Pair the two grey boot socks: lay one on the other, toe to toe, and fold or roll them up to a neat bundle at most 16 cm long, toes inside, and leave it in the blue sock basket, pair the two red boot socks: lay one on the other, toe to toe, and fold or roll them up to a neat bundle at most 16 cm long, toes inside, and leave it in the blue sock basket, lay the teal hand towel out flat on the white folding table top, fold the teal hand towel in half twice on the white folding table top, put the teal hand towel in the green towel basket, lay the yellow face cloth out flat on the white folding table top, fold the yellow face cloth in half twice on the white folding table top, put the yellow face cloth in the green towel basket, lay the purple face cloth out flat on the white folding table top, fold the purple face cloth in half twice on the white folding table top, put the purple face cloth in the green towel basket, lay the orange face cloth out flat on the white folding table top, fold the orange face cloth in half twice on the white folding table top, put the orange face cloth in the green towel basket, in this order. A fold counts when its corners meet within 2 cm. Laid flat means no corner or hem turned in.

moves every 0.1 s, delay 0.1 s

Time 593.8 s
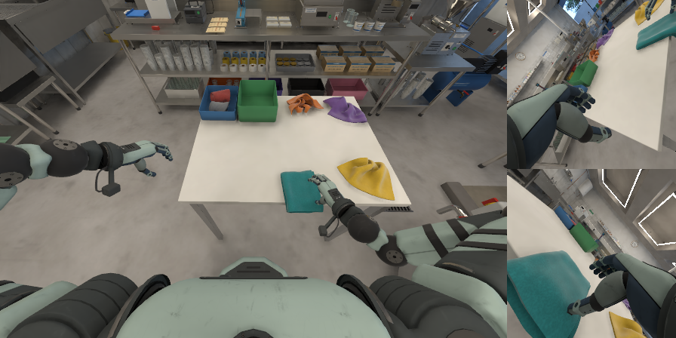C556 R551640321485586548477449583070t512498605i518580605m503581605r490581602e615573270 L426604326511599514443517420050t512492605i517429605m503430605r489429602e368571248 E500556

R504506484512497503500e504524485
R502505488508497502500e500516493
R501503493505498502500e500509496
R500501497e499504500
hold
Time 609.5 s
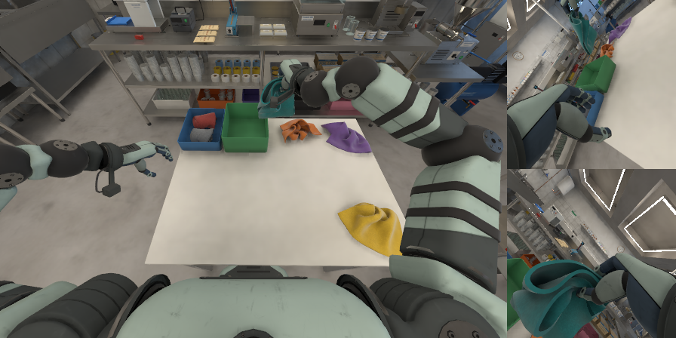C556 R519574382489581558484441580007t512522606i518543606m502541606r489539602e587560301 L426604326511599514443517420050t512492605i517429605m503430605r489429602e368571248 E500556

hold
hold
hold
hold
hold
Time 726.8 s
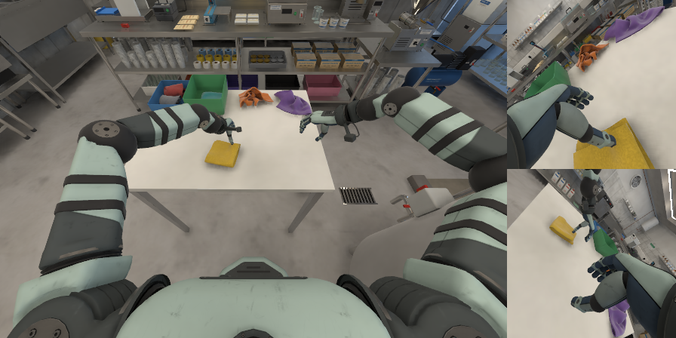C556 R549614366485598509417483553050t513508604i518570605m503571605r489571602e603562287 L471638392521598507500507400072t512503604i518418605m503419605r489419602e423565311 E500556

L492497499503509501500
L490497498503512502500
L486496498504515502500
L486496499504517502500
L485497499504517503500
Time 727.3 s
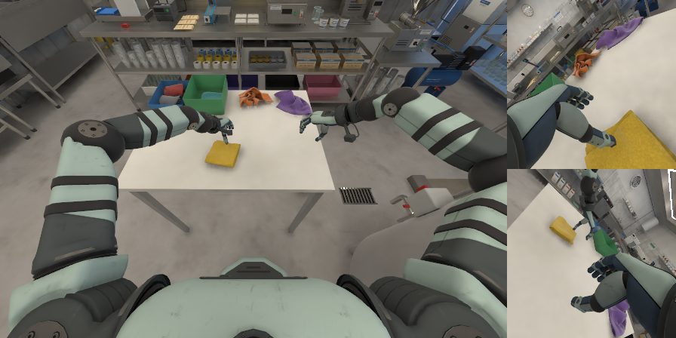C556 R549614366485598509417483553050t513508604i518570605m503571605r489571602e603562287 L466637392519598508479512403072t512503604i518418605m503419605r489419602e418563310 E500556

L485497499505517503500
L485497499505518502500
L485498499504518502500
L484499498504517501500
L484500499505517499500
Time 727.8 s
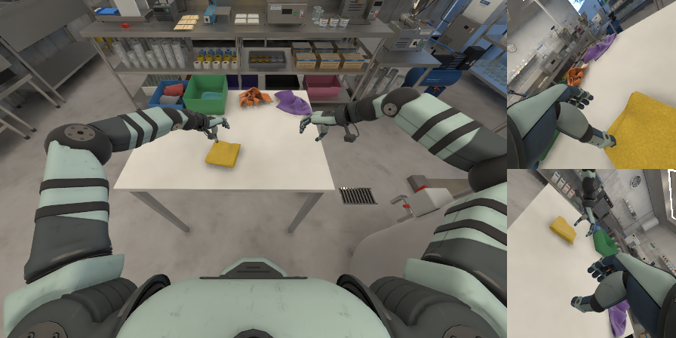C556 R549614366485599509417483553050t513508604i518570605m503571605r489571602e603562287 L459636392517598510449518416072t512503604i518418605m503419605r489419602e412564307 E500556

L484501499505518498500
L484501499504518498500
L483501499504517498500
L484501499504517498500
L484502499505517498500
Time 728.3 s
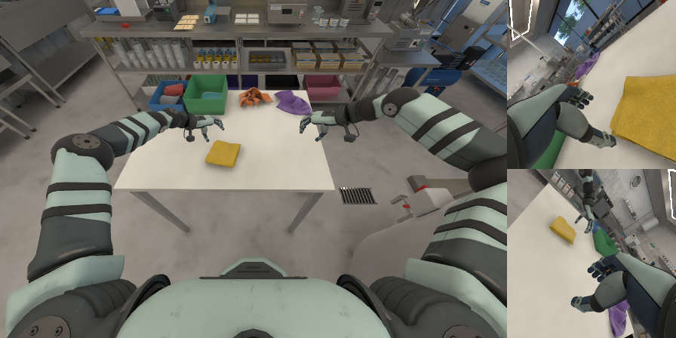C556 R549614366485599509417483553050t513508604i518570605m503571605r489571602e603562287 L451637392523597512426525438072t512503604i518418605m503419605r489418602e409569307 E500556

L484503499505517498500
L485503499504515499500
L488502498503513499500
L492501496502509499500
L496501494501505500500
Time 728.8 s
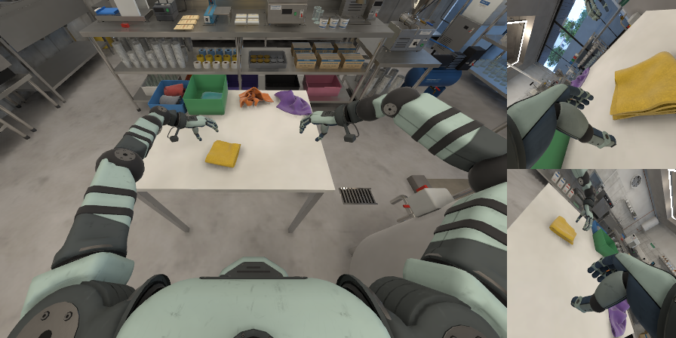C556 R549614366485599509417483553050t513508604i518570605m503571605r489571602e603562287 L443638393529595511413531463072t512503604i518418605m503419605r489418602e417584310 E500556

L498499495501502500500
hold
hold
hold
hold
L502498498500498501500m500501500e495496500
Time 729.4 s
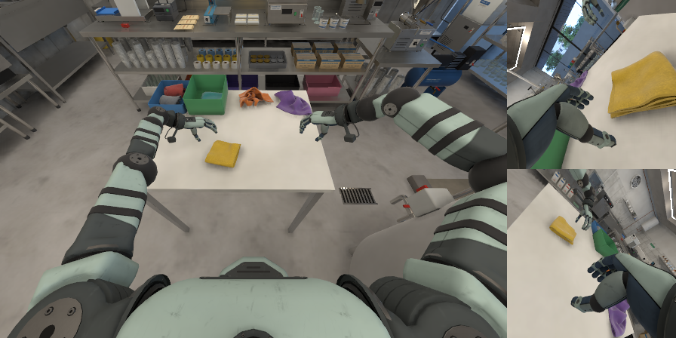C556 R549614366485599509417483553050t513508604i518570605m503571605r489571602e603562287 L442639392529595511411531466072t512503604i518418605m503419605r489418602e423589310 E500556

L504497498499496502500t501496500i500504500m500505500r500503500e486489498
L506497495498493504500t501492500i500507500m500508500r500507500e476473497
L508497493496490505500t500490500i500510500m500510500r500510500e477462496
L510496492495486506500t500489500i500510500m500511500r500511500e487457497
L513497492495485507500t500489500i500511500m500510500r500511500
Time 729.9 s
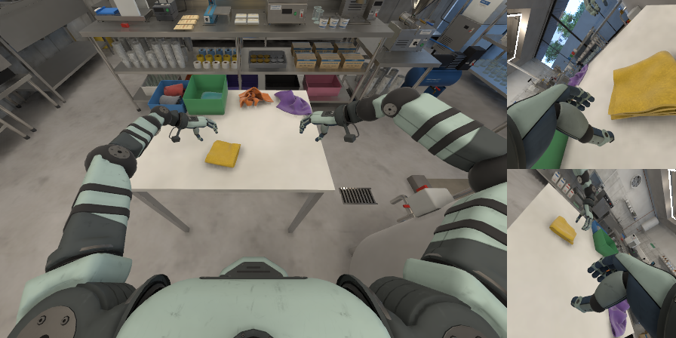C556 R549614366485599509417483553050t513508604i518570605m503571605r489571602e603562287 L444638392523597511414526456059t513497605i518425606m503426605r489425602e414578309 E500556

L512498493495484508500t500497500i500501500m500501500r500505500
L511499494495484508500t500491499i500505500m500502500r500504500
L509500495495484508500t500500499i500502500m500502500
L509501495494485507500t500497500i500504500m500504500
L508503495493484506500t500494500i500504500
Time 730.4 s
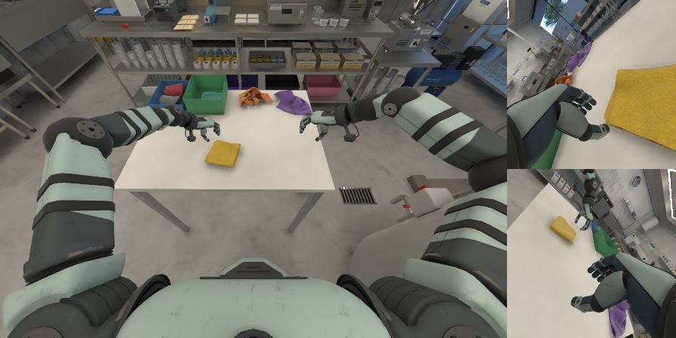C556 R549614366485599509417483553050t513508604i518570605m503571605r489571602e603562287 L450638389508600506428510431039t513485604i518435606m503434605r489435602e415559308 E500556

L507505496493484505500t500500501i500501499m500501500
L507508497493484505500t500501500
L507510497493484505500t500502500i500499500
L506511497494485504500
L504510497495487504500
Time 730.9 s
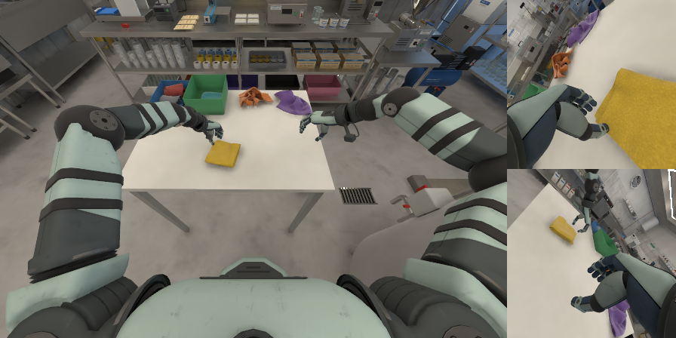C556 R549614366485599509417483553050t513508604i518570605m503571605r489571602e603562287 L454641387498600494451493413036t513485604i518436605m503436605r489435602e424556310 E500556

L502507498496491503500
L501504498498495502500
hold
L500500498500499500500
hold
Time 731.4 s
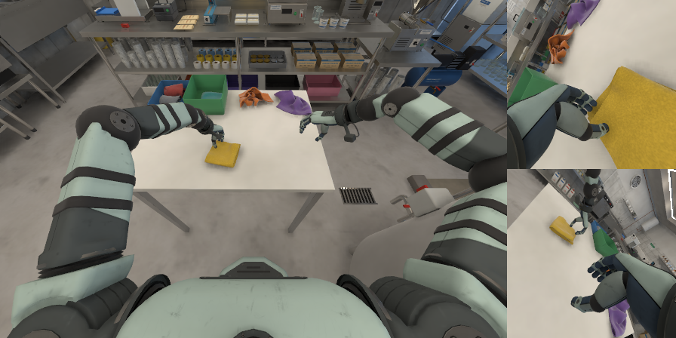C556 R549614366485598509417483553050t513508604i518570605m503571605r489571602e603562287 L455645386495599487465486407036t513485604i518436605m503436605r489435602e429557311 E500556

hold
L499500499
L499501500
L499502500
L500503500
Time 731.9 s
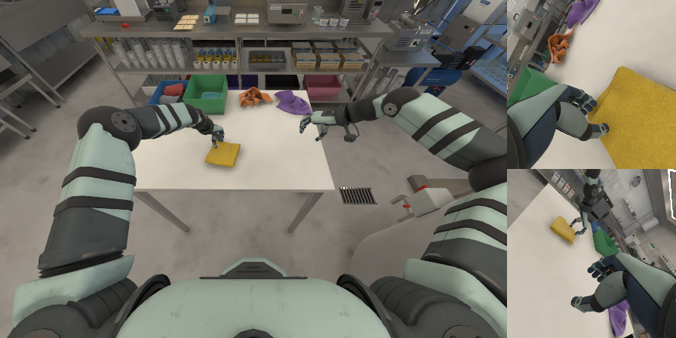C556 R549614366485598509417483553050t513508604i518570605m503571605r489571602e603562287 L455645387495599487465486407036t513485604i518436605m503436605r489435602e429557311 E500556

L500504500
L500504500
L499504500
L499504500500501500500
L499503499
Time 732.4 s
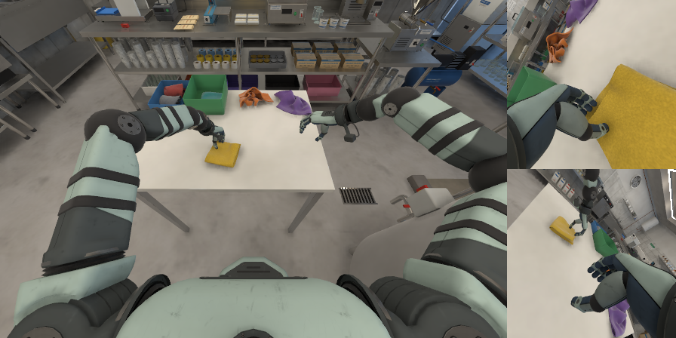C556 R549614366485598509417483553050t513508604i518570605m503571605r489571602e603562287 L455648388495599487465486407036t513485604i518437605m503436605r489435602e430559312 E500556

L499502499
hold
hold
Li500499500
Lm500499501
hold
hold
Li500498500
Lm500498500
Lt500501500
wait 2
L500501500498499500500t500497500i500502500m500503500r500504500
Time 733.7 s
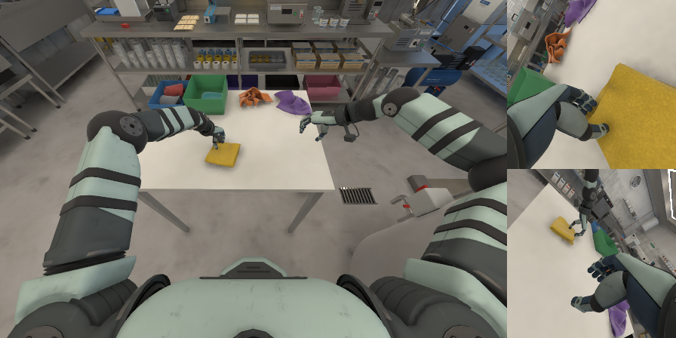C556 R549614366485598509417483553050t513508604i518570605m503571605r489571602e603562288 L455648388495599487464486408036t513485604i518437605m503437605r489435602e430560312 E500556

L500501501497499501500t500495500i500504500m500504500r500506500
L500501501497500501500i500504500m500504500
L500501500497500501500t500495500i500504500m500503500
L500501500497500502500t500493499r500504500
L500501500497500502500t501486497i500507499m500503500r500505500
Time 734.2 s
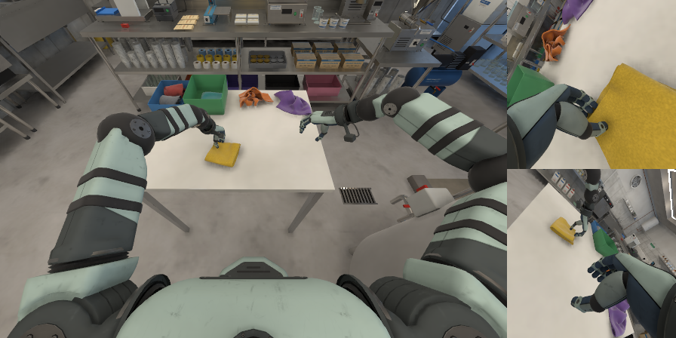C556 R548614366485598509417483553050t513508604i518570605m503571605r489571602e603562287 L455648389494598483465482408027t513481605i518442605m503441605r489441602e433562313 E500556

Lt502480494i500510498m500505499r500505500
L499501499499499500500m500505499r500504500
Lt500494498i500505499r500504500
Lt499502501i500501500m500502500r500504500
Lt499505503i500500501m500501501
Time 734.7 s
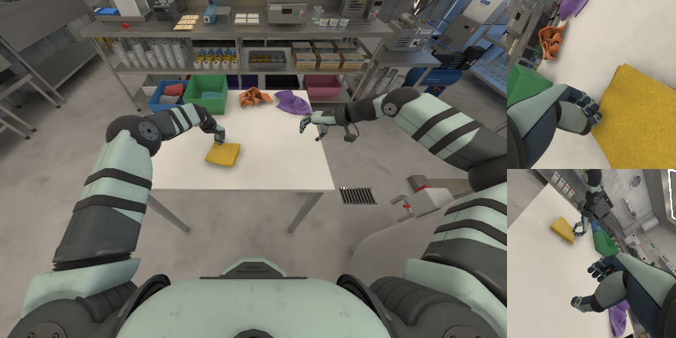C556 R549614366485598509417483553050t513508604i518570605m503571605r489571602e603562287 L455649389493598480466479408005t514465601i518449604m503447604r489448602e436564313 E500556

Lt499506503i500499501m500500501
Li500498501r500502500
Li500499500m500500501r500503500
Lt500503501i500499501
hold
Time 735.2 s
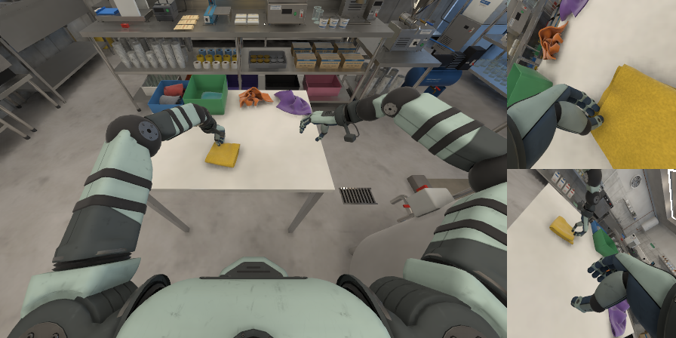C556 R549614366485598509417483553050t513508604i518570605m503571605r489571602e603562287 L455648389493598480466479408009t513470603i518450604m503448605r489452603e436564313 E500556

hold
Lm500501500r500501500
hold
L499501498
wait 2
L499501498502500499500
L499501497505501498500
L498501497506501497500
L498501497507500497500
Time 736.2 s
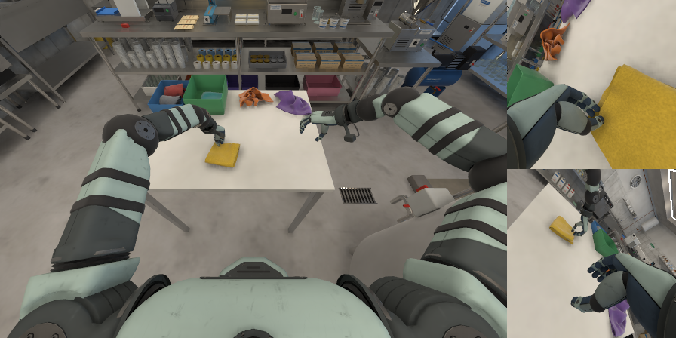C556 R548614366485598509417483553050t513508604i518570605m503571605r489571602e602562287 L455649389493598484466483408009t513471604i518450605m503449605r489454602e434563313 E500556

L498502497507500497500
L499502497508500497500
L499502497506500497500
hold
hold
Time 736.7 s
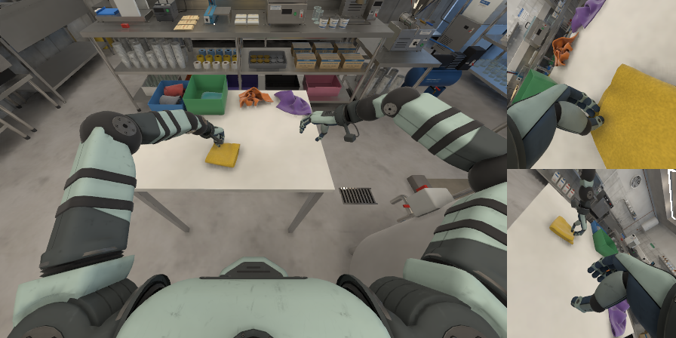C556 R549614366485598509417483553050t513508604i518570605m503571605r489571602e603562288 L455649389499600496465496406009t513471604i518450605m503449605r489454602e427560312 E500556

hold
L500502500t500500501i500499500
L500502501t500496499i500502499m500502499
L500502501t501491497i500504498m500503499r500501500
L500503501t501490497i500504499m500503499
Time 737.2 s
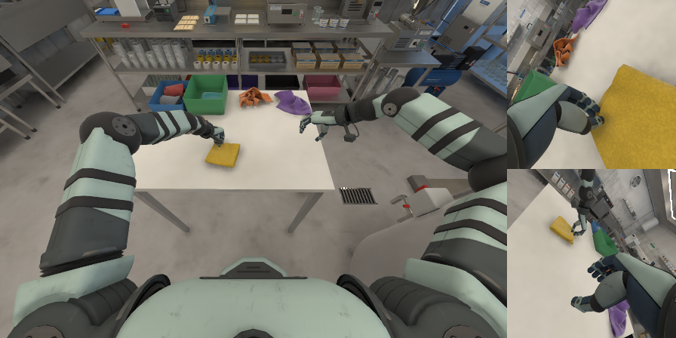C556 R549614366485598509417483553050t513508604i518570605m503571605r489571602e603562288 L456649390499600496465496406007t513470604i518451604m503450604r489454602e427561312 E500556

L501503502
hold
L500503500500501500500
Li500503499m500502500r500501500
hold
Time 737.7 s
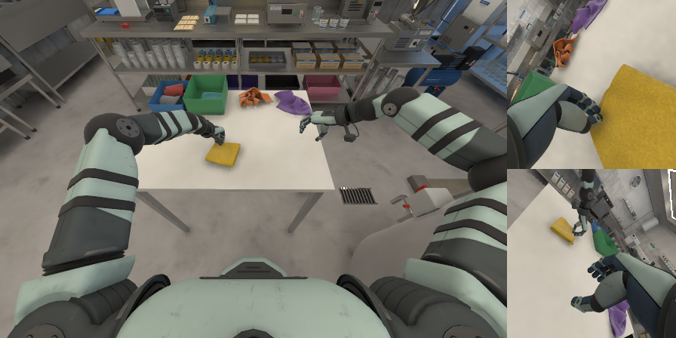C556 R549614366485598509417483553050t513508604i518570605m503571605r489571602e603562288 L456649391499600496464496407002t513467603i518453604m503452604r489454603e428562313 E500556

Lt500494498
Lt500493498
hold
Lr500501500
hold
Li499503499m500502499
hold
hold
Lm500501500
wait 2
L499501499r500501499
L499500499
L499499500500499500500
L499498500
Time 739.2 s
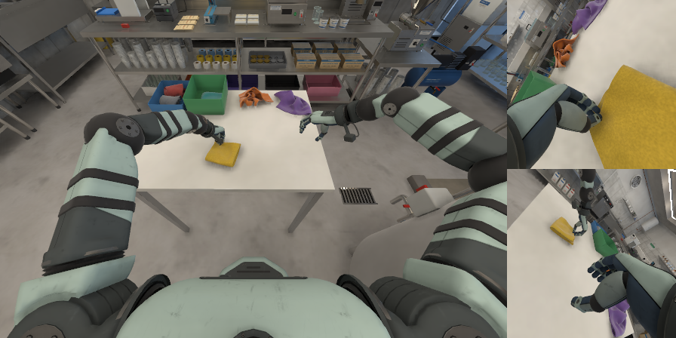C556 R549614366485598509417483553050t513508604i518570605m503571605r489571602e602562288 L456649391499600496464496407000t513465603i517454604m503454604r489456602e428561312 E500556

L499497499t501494498m500501500
L499496499i500503500
Lr500501500
Lm500501500
Lt501496499i500504499
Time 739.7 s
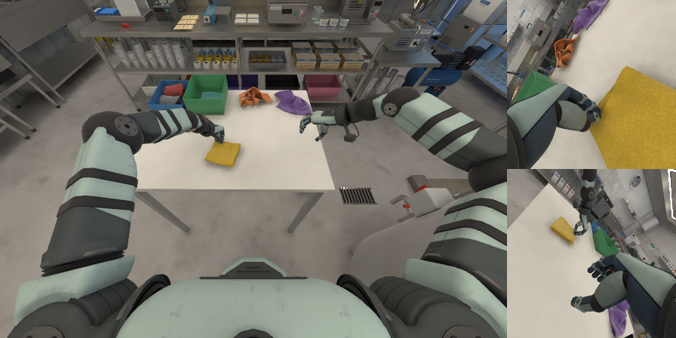C556 R549614366485598509417483553050t513508604i518570605m503571605r489571602e603562287 L456648391499600496465496406000t513462602i517455605m503455604r489457602e428560312 E500556

Lm500502500r500501500
Lm500501500
L499497498501500500500t500506502i500494501m500492502r499491502
L499495498t500525503i501478502m500476502r499478503
L499493498502501500500t500538503i500467501m500467501r498465500
L499492498502502499500t500534501i500472500r500473499
L499491498503504499500i500483498m500484498r502485498
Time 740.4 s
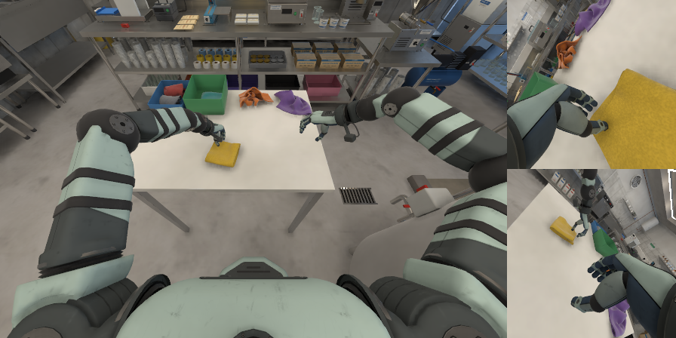C556 R549614366485598509417483553050t513508604i518570605m503571605r489571602e603562287 L456646390499600498464498407046t513488606i518430607m503430607r487431604e427559311 E500556

L498492499503505499500r502492498
L497493499502505499500t500503499
L497495498502505498500m500499500
L497495498502506499500r500499500
L496496498502506499500
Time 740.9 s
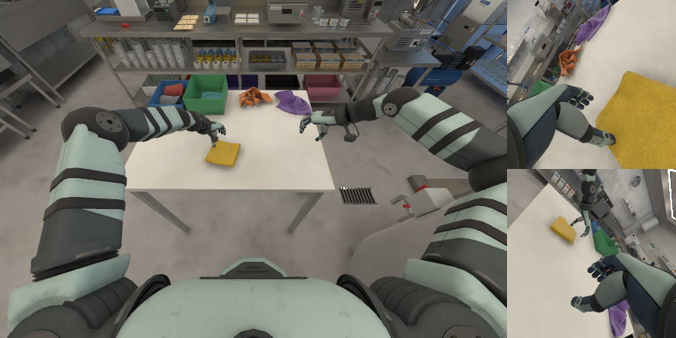C556 R549614366485598509417483553050t513508604i518570605m503571605r489571602e603562287 L455643390501600503456503410070t513502605i518419605m503419605r489419602e424557310 E500556

L496496498502506499500
L496497497502506499500
L497497498502506499500
L496497498501506498500
L496498498501506498500
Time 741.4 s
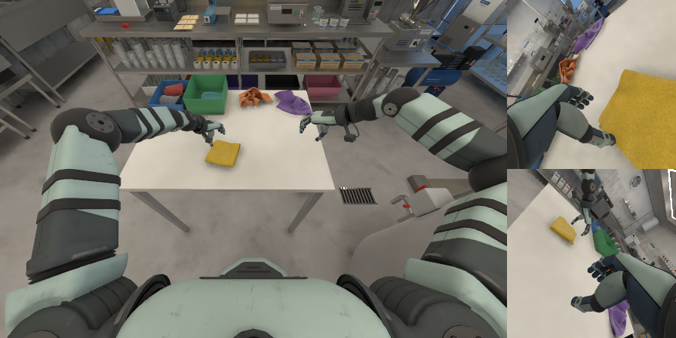C556 R549614366485598509417483553050t513508604i518570605m503571605r489571602e603562287 L454641390503600506446507416070t513502604i518419605m503419605r489419602e420557309 E500556

L497498498501506499500
L497497498501505499500
L497497499502505499500
L496498499502506499500
L496499498501506499500
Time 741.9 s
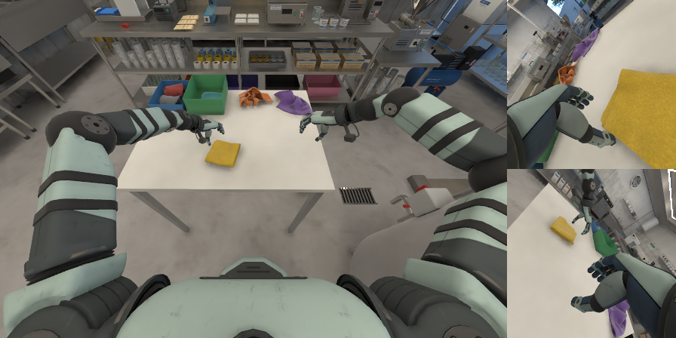C556 R549614366485598509417483553050t513508604i518570605m503571605r489571602e603562287 L452640390506600508438510422070t513502604i518419605m503419605r489419602e418558309 E500556

L497498498501506499500
L497498498501506499500
L496498498501506498500
L496499498501505498500
L497499499502505499500
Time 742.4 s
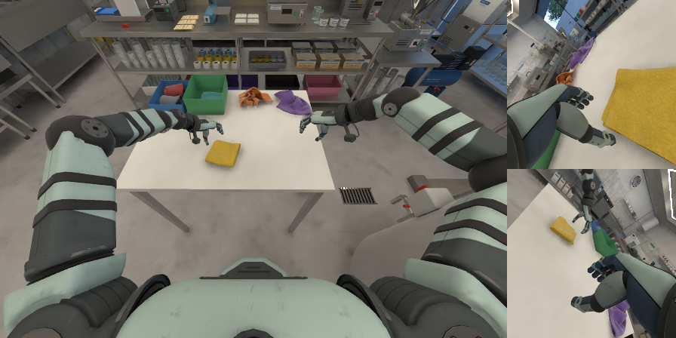C556 R549614366485598509417483553050t513508604i518570605m503571605r489571602e603562287 L450639390509599509430512430070t513502604i518419605m503419605r489419602e416560308 E500556

L498499499501505499500
L498499499
L499499498501502500500
hold
hold
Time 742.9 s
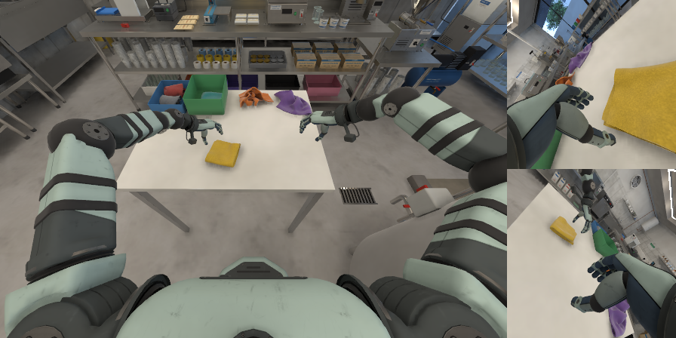C556 R549614366485599509417483553050t513508604i518570605m503571605r489571602e603562287 L450640389510599510426514435070t513502604i518419605m503419605r489419602e415562308 E500556

hold
Lt500498500i500503500m500502500r500502500
L500499499499498500500t500495500i500506500m500505500r500506500
L500499498499497500500t500492500i500509500m500509500r500509500
L500499498499496501500t500490500i500510500m500511500r500510500
L500500498499494501500t500489500i500511500m500511500r500511500
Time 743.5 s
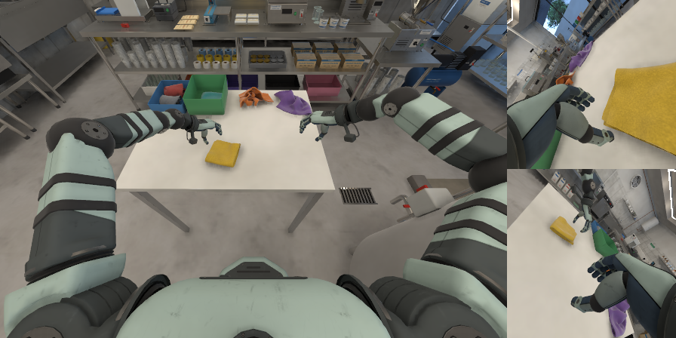C556 R549614366485599509417483553050t513508604i518570605m503571605r489571602e603562287 L450639389510599509428513432058t513496605i518426605m503426605r489426602e415561308 E500556

L501500498498493501500t500489500i500511500m500511500r500511500
L501500498498494502500t500489500i500511500m500511500r500511500
L501500499498494502500t500490500i500511500m500512500r500511500
L501501499498493501500t500490500i500510500m500510500
L501501499498493501500t500492500i500505500m500505500r500505500
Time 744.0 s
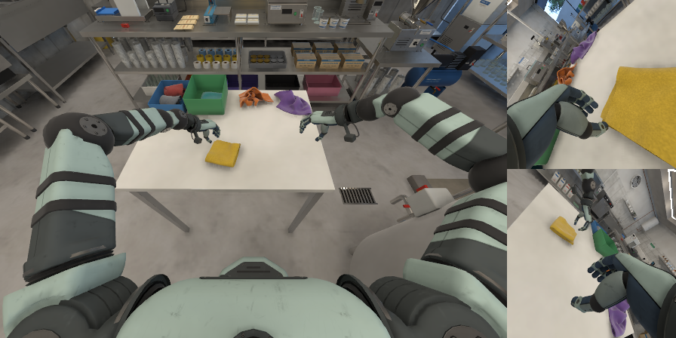C556 R549614366485599509417483553050t513508604i518570605m503571605r489571602e603562287 L450640389506600506436509424025t513481605i518443605m503443605r489443602e416558308 E500556

L501501499499493502500t500496500i500503500m500503500r500504500
L501501499499493502500t500500499m500501500e503502502
L501501499498494501500t500496498i500504499m500503499
L501501499498494501500t500499500i500501500m500501500
L501501500498493502500t500498500i500501500
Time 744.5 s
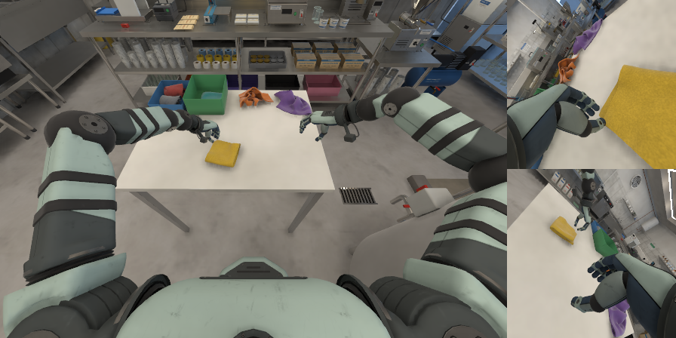C556 R549614366485599509417483553050t513508604i518570605m503571605r489571602e603562287 L451641389503600504445505416013t513474604i518449605m503448605r489448602e418557308 E500556

L502501500498493501500t500495499i500502499m500501500
L502502501498493501500t501490497i500506498m500503499
L502503502498494501500t499501500i500499500m500499500
L503503502498494501500m500499500
L503503502498494501500t499506502
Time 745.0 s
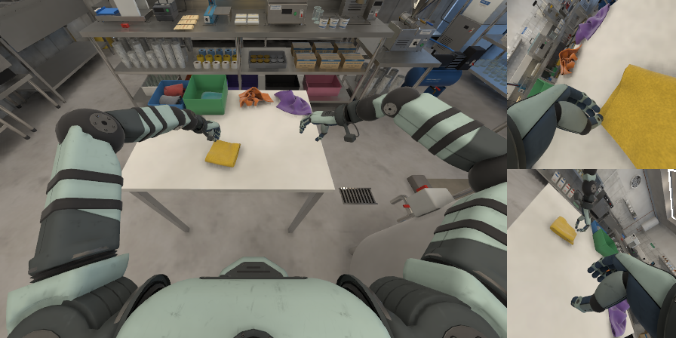C556 R549614366485599509417483553050t513508604i518570605m503571605r489571602e603562287 L452642390501600500456500410007t513469603i518451604m503449605r489448602e421557310 E500556

L503502503498494501500i500498501
L503502503498495501500
L502501501499496501500
L501501500
L499500499500499500500
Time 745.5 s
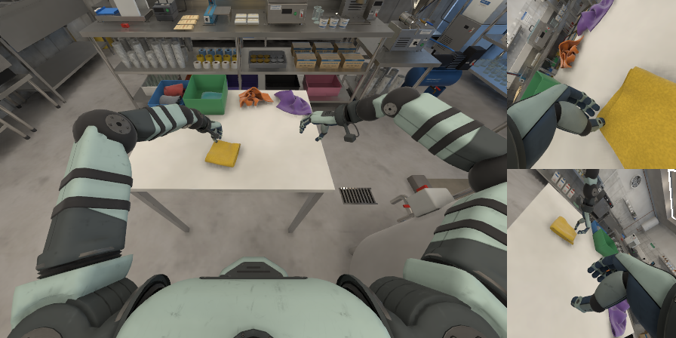C556 R549614366485599509417483553050t513508604i518570605m503571605r489571602e603562287 L453644392499600497464497407013t512474604i518448606m503448605r489448602e426559311 E500556

hold
hold
L500497496501499500500t500503500i500496500m500496500r500496500
L501495492502499500500t500507500i500493500m500493500r500493500
L502492486504498499500t500508500i500492500m500492500r500492500
L502489480507497498500
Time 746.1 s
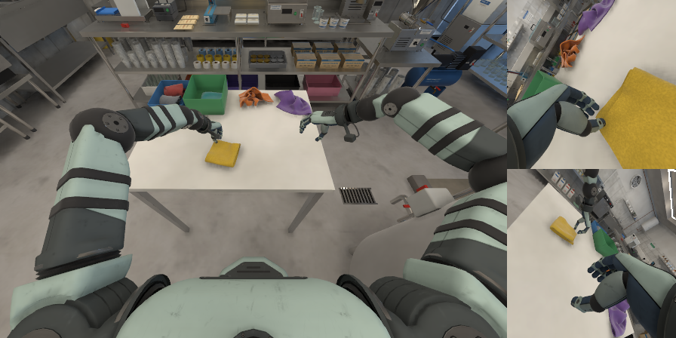C556 R549614366485599509417483553050t513508604i518570605m503571605r489571602e603562287 L454643391499600498466498406019t512476604i518445606m503445605r489445602e425557311 E500556

L503489474509496497500
L504491470509496497500
L504495469508496498500
L504499469508497498500
L504502469508497498500
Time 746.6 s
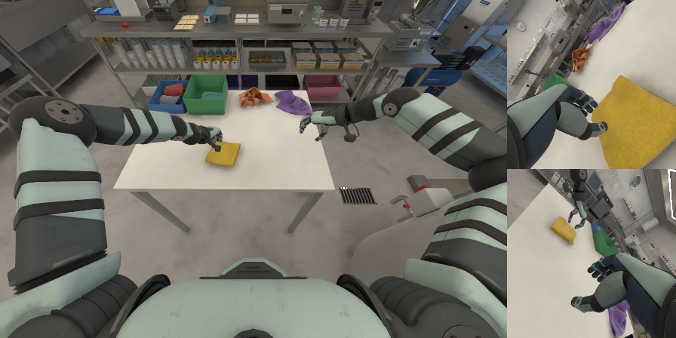C556 R549614366485598509417483553050t513508604i518570605m503571605r489571602e603562288 L456639378503599513472513405030t512482604i518439606m503440605r489439602e416548305 E500556

L503504469507497498500
L502505471507497498500
L501506475506497498500
L501506481504498499500
L501504489502499499500e496507501
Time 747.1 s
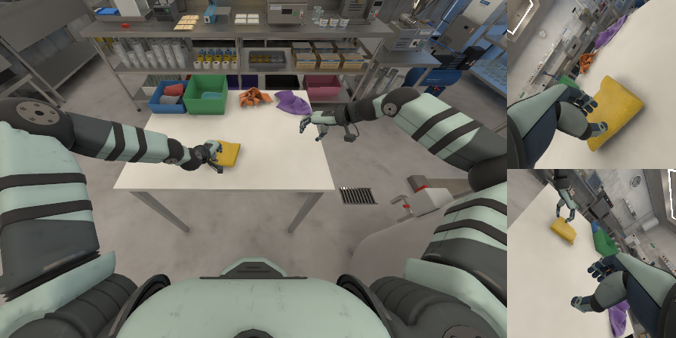C556 R549614366485598509417483553050t513508604i518570605m503571605r489571602e603562288 L458641364506596526478527406030t512482604i518439606m503440605r489439602e410547302 E500556

L500502495
hold
hold
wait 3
L500500500
hold
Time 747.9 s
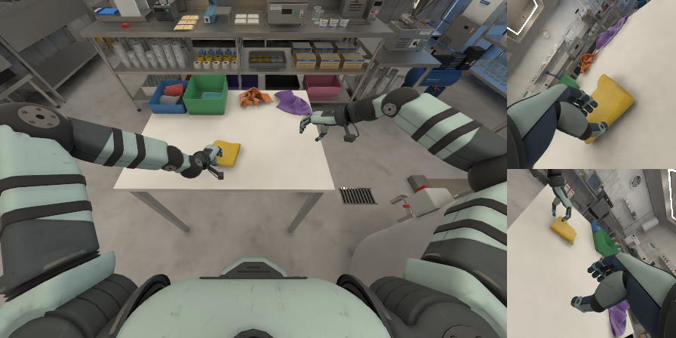C556 R549614366485599509417483553050t513508604i518570605m503571605r489571602e603562288 L458642361506596528479528406030t512482604i518439606m503440605r489439602e409549302 E500556

hold
hold
L500500498
L500502498501500500500
L500505499
L500508499
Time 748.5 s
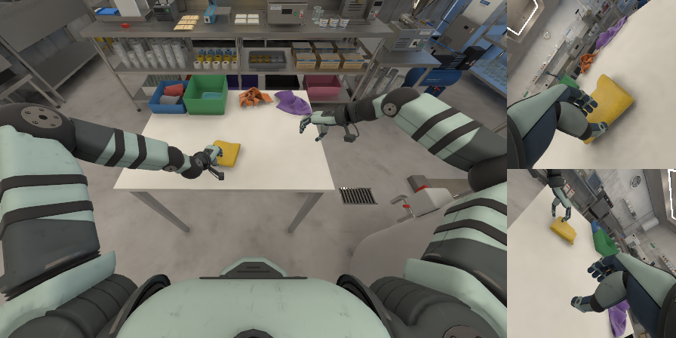C556 R549614366485598509417483553050t513508604i518570605m503571605r489571602e603562288 L458643361506596528479529406030t512482604i518439606m503440605r489439602e409549302 E500556

L500509499500501500500
L499509499
L499509499501500500500
L500508499501500500500
L500506499
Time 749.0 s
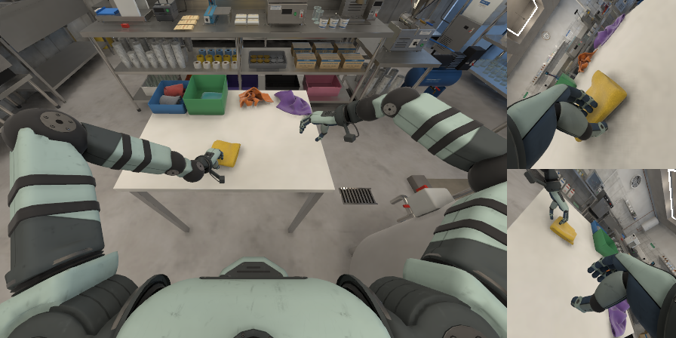C556 R549614366485599509417483553050t513508604i518570605m503571605r489571602e603562288 L458648361506596529479529407030t512482604i518439606m503440605r489439602e410553304 E500556

L500504499
hold
hold
hold
L499501500501500500500t500496500i500504500m500503500r500504500
L499501502503500499500t500495500i500506500m500504500r500505500
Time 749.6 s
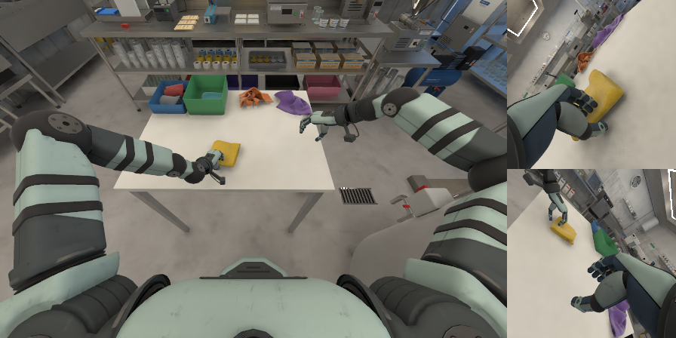C556 R549614366485598509417483553050t513508604i518570605m503571605r489571602e603562288 L458650361506595529479530407030t512482604i518439606m503439605r489439602e410554305 E500556

L499501502503500499500t500495500i500506500m500504500r500505500
L499501502503500499500t500496500i500506499m500504500r500505500
L500501502504500499500t500496500i500507499m500504500r500505500
L500501502506500498500i500506500m500504501r500505500
L500501502506500498500t500496500m500504501r500505500
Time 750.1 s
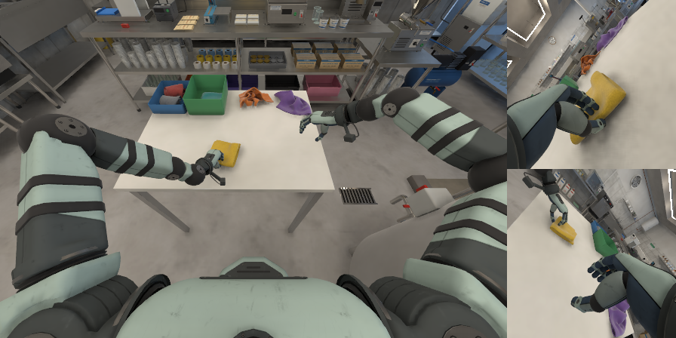C556 R549614366485598509417483553050t513508604i518570605m503571605r489571602e603562288 L459650363508593535479536409016t512475604i518447605m503446605r489447602e410556305 E500556

L500500501505500499500t500496500i500505500m500504501r500505500
L500500501504500499500t500495500i500507500m500505500r500506500
Lt500494500m500506500r500506500
Lt500494499i500508499m500506499r500506500
Lt500492499i500509498m500507499r500507499
